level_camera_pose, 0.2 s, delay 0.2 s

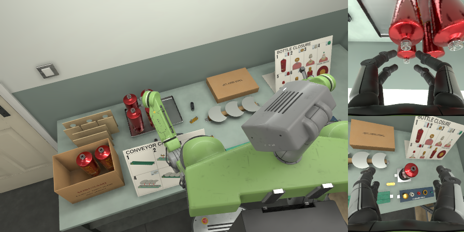R 572 937 820, 8 75 65, 93 -29 22, 126, tips 18 -74 147, 18 74 147, -18 74 147, -18 -74 147. L -200 1058 866, -17 76 62, -96 0 -27, 38, tips 18 27 147, 18 -27 147, -18 -27 147, -18 27 147. Base. Camera 1297, -5 82 58, 100 6 0
R643734455508575565593471522126t500500500i500500500m500500500r500500500 L450764466483576562404500473038t500500500i500500500m500500500r500500500 B500500500

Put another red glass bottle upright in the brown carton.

R643734455508575566593471522126 L450770468483576562404500473023t500491500i500508500m500510500r500491500
